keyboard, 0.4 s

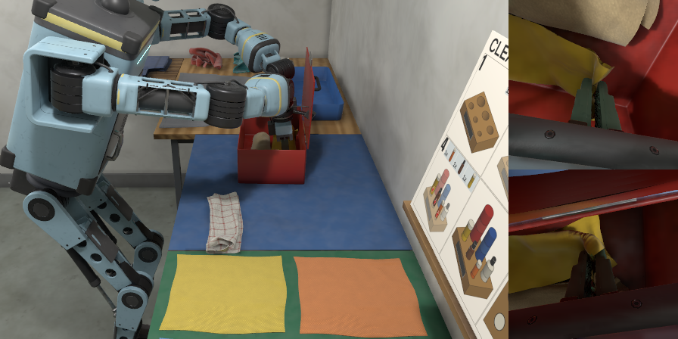R 96 711 1374, 12 99 -1, 1 -1 -100, 7. L 101 712 1555, 9 100 0, -2 1 100, 6. Base. Camera 769, 0 48 87, 100 0 0

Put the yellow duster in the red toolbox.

R> f23 x3 L> d1 f24 w1
